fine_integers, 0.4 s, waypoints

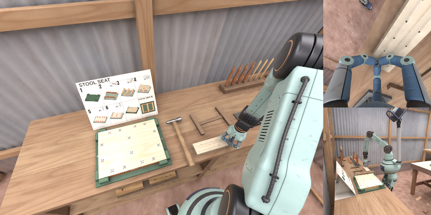R 278 -284 803, -1 1 -100, 100 2 -1, 7, tips 0 -11 133, 9 6 133, -10 6 133. Base. Head -16 51. Camera 43 189 1555, 61 -18 -78, -28 -96 0
27824,-28423,80293,-21907,-22389,29,656,0,-1100,13269,950,601,13329,-1003,583,13299,0,0,0,-2836,8871

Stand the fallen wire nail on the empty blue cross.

27823,-28418,80300,-21909,-22388,29,0,0,-802,13182,602,358,13207,-655,440,13176,-1,-10,0,-2828,8870
